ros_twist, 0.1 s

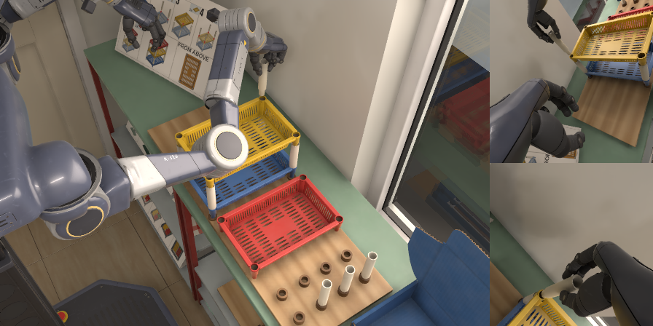R 674 47 306, 0 0 -100, 97 24 0, 14, tips 15 30 124, 23 60 125, 5 58 125, -10 43 56, -22 42 51. L 458 281 327, 0 0 -100, -73 68 0, 32, tips 15 -23 124, 24 -70 125, 6 -70 125, -10 -40 66, -22 -39 59. Base. Camera 37 -785 1215, 36 52 -78, 82 -57 0

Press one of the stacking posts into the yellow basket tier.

right_twist: {linear: {x: -0.004, y: 0.003, z: -0.022}, angular: {x: 0.00, y: 0.00, z: 0.00}}
right_gripper: {position: 0.001}
right_thumb: {thumb_x: 0.000, thumb_y: 0.000, thumb_z: 0.000}
right_index: {index_x: 0.000, index_y: 0.000, index_z: 0.000}
right_middle: {middle_x: 0.000, middle_y: 0.000, middle_z: 0.000}
right_ring: {ring_x: 0.000, ring_y: 0.000, ring_z: 0.000}
right_little: {little_x: 0.000, little_y: 0.000, little_z: 0.000}
left_twist: {linear: {x: 0.000, y: 0.000, z: 0.000}, angular: {x: 0.00, y: 0.00, z: 0.00}}
left_gripper: {position: 0.032}
left_thumb: {thumb_x: 0.000, thumb_y: 0.000, thumb_z: 0.000}
left_index: {index_x: 0.000, index_y: 0.000, index_z: 0.000}
left_middle: {middle_x: 0.000, middle_y: 0.000, middle_z: 0.000}
left_ring: {ring_x: 0.000, ring_y: 0.000, ring_z: 0.000}
left_little: {little_x: 0.000, little_y: 0.000, little_z: 0.000}
cmd_vel: {linear: {x: 0.000, y: 0.000}, angular: {z: 0.00}}
